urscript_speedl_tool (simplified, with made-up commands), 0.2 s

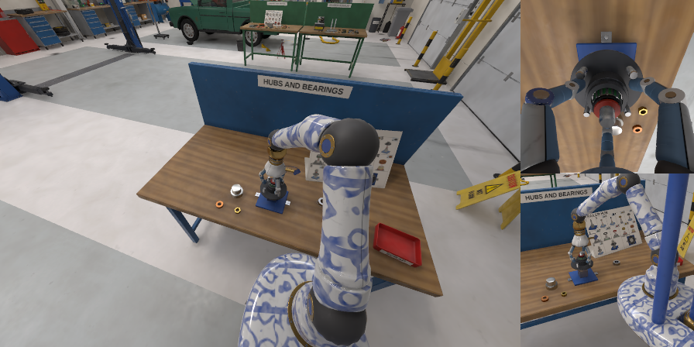R 63 632 500, 0 100 -1, -76 -1 -65, 72, tips 0 -44 147, 38 22 146, -38 22 146. Base. Camera 759, 0 75 67, 100 0 0

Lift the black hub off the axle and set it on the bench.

speedl(in_tool([-0.002, 0.001, 0.009, 0.00, 0.00, 0.00]), a=5)
rq_move(125)
set_thumb([0.000, 0.000, 0.000])
set_index([0.000, 0.000, 0.000])
set_middle([0.000, 0.000, 0.000])
set_base([0.000, 0.000, 0.00])
